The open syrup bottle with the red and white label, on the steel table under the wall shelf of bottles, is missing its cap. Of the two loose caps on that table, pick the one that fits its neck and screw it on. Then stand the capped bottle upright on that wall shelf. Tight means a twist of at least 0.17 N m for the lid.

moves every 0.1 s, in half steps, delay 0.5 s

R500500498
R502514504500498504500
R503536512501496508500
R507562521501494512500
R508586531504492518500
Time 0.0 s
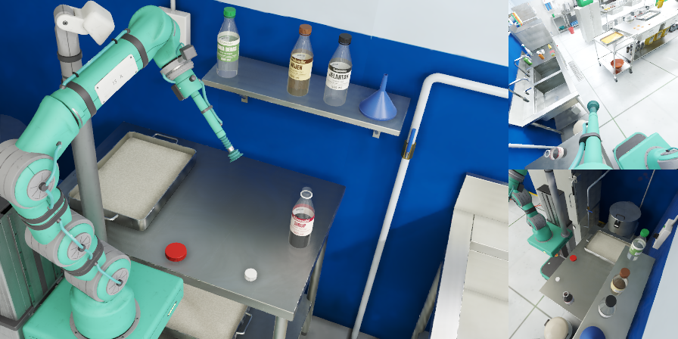C539 R502693496558569458433511426040e407674454

R510598535505488522500
R510602535505488522500
R508602535506488519500
R508602535506486519500
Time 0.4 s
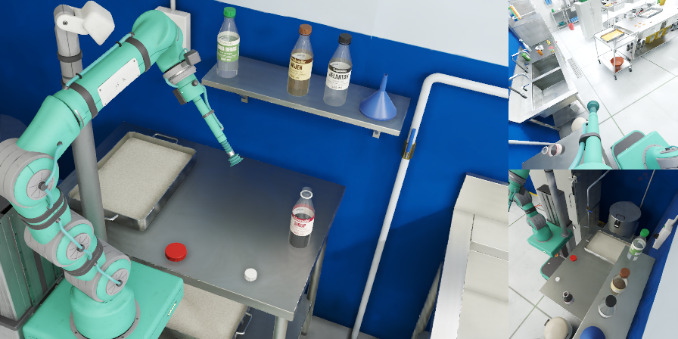C539 R503698498556572459434508425040e407674455

R508600535506486519500
R508600535506486519500
R508600535506486519500
R508598535508486519500
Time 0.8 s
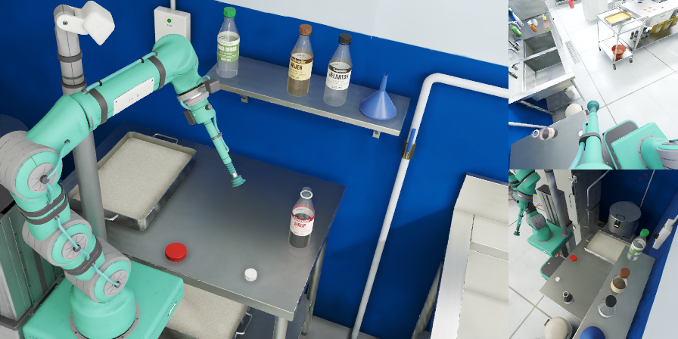C539 R505721506547581465440500420040e407673459

R508600535508486519500
R510600535508486517500
R510600535510486517500
R508600533510486517500
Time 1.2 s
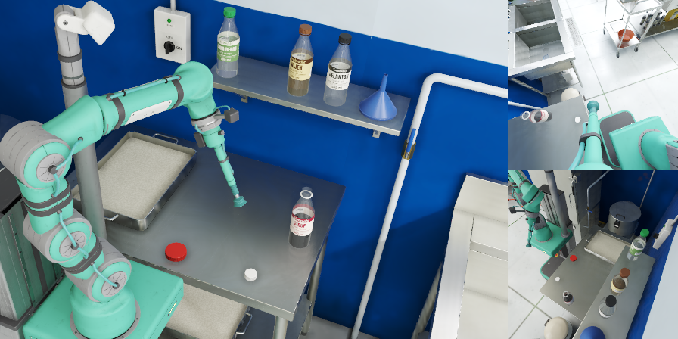C539 R506744514537588472449495414040e410672465

R508600533510486517500
R508600535510484517500
R508600535512484515500
R508600535512486515500
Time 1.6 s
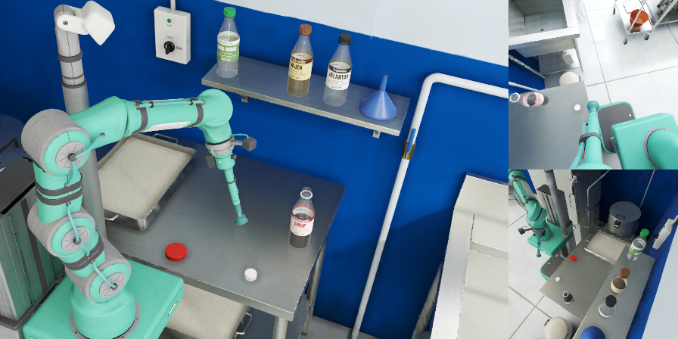C539 R509767522526594480459492409040e418671474

R508598535512486515500
R508598535512484515500
R505584528512486513500
R505564522509490509500
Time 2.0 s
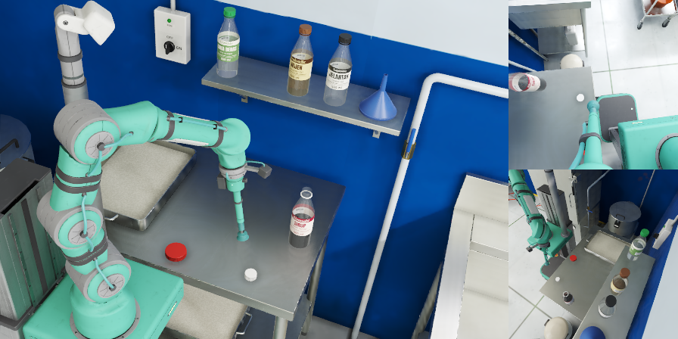C539 R510790531515598488470493405040e430672484

R501536512
R500512504504498500500
hold
hold
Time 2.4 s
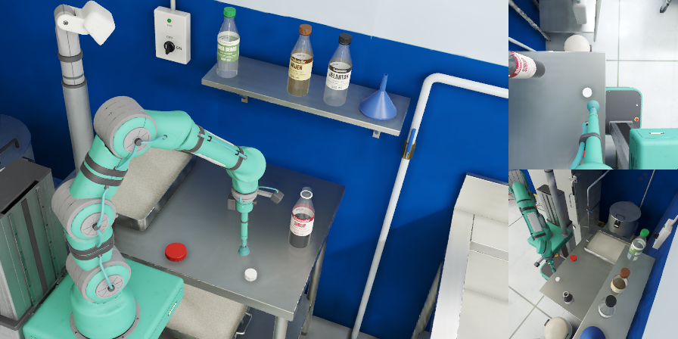C539 R512812539503600496482497402040e446676496

R498498498500500500500
hold
R504502498
R516520496
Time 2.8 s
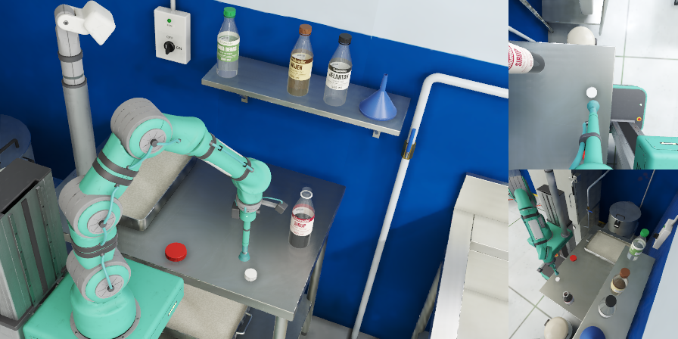C539 R513819541500600500485500401040e453680500

R526542497
R526556497
R520558496
R510542497
R502526498
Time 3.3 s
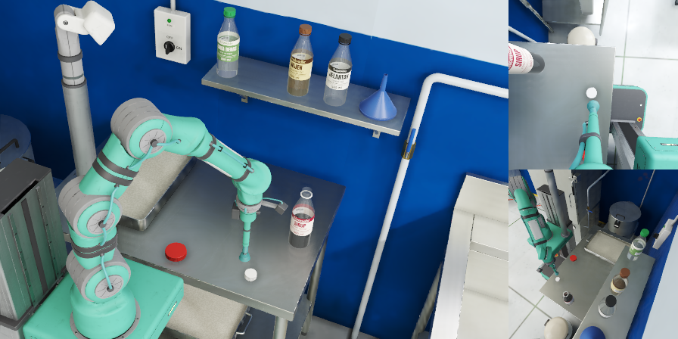C539 R514820541500600500485500401040e453680500

R498514498
R498510498
R500506500500500500500
R500504500
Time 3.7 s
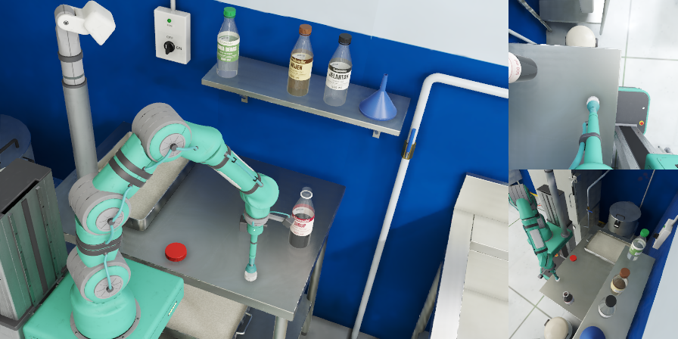C539 R518832541499600500485500401040e462685505

hold
hold
R498498498500500500460
hold
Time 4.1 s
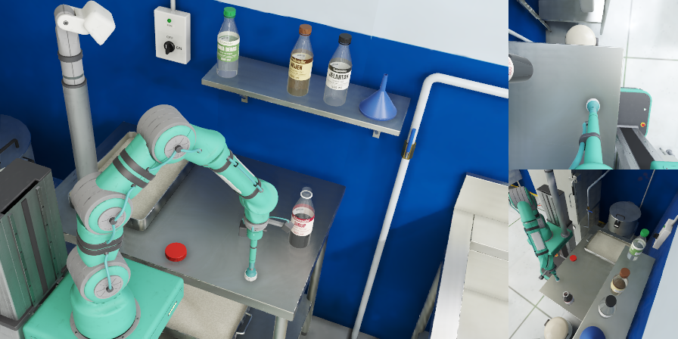C539 R519836541500600500485500401040e465687506

hold
hold
hold
hold
hold
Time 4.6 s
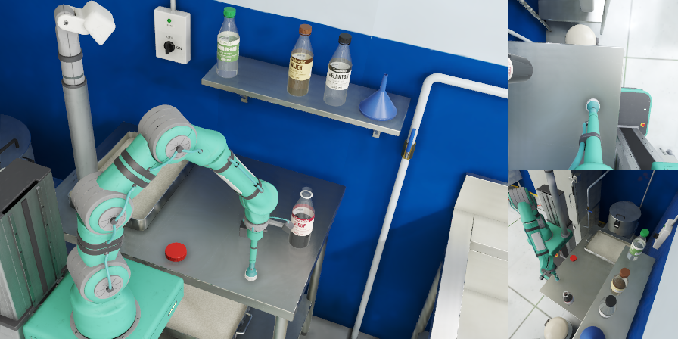C539 R519836541500600500485500401040e465688506

hold
hold
hold
R502498498
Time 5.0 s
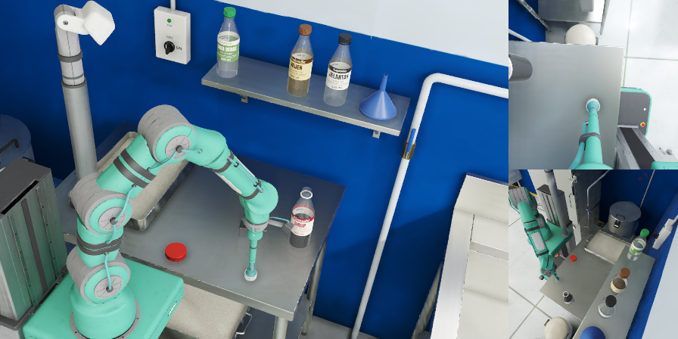C539 R518836541500600500485500401000e465688506

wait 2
R500496500
R502476500
R504450503
R514426512
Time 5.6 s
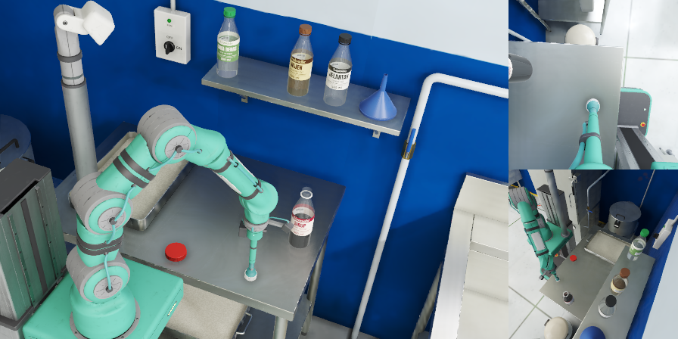C539 R519836540500600500485500401000e465688506

R525410521
R527404525
R529402527
R529402527
